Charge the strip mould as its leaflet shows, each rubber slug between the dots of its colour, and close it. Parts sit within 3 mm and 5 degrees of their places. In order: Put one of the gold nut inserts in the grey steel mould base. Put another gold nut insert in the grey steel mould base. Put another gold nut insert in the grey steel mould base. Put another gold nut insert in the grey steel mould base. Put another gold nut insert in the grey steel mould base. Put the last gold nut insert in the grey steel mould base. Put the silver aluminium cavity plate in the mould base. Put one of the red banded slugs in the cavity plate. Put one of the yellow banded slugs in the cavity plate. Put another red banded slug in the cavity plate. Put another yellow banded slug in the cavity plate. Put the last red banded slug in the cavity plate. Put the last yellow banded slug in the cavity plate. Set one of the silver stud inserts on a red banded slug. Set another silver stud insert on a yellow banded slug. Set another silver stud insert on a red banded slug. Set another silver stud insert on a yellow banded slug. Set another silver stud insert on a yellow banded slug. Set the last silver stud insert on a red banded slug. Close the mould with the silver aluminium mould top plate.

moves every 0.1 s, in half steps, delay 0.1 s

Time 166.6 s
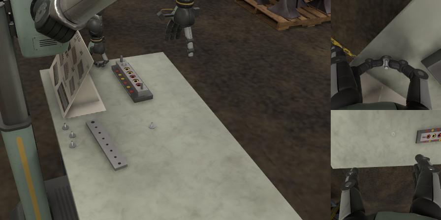C537 R516642545500600499459501591126t500425645i523574647m500574647r477574647e479557481 L415745677500600500592500460008t500514629i523402633m500488631r477397629e368622705

Lt500499500m500501500
Lt500500499i500496496m500502498r500501501
Lt500498498i500499499m500505497r500505504
Li500502502r500506505
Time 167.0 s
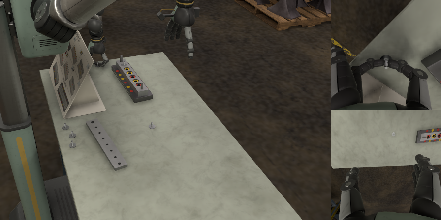C537 R515642545500600499459501591126t500425645i523574647m500574647r477574647e479557481 L415745677500600500592500460005t500513629i523402633m500490630r477398630e368622705

Li500503503r500506505
Lt500497499i500503502r500506505
Li500503502r500506505
Lr500506504
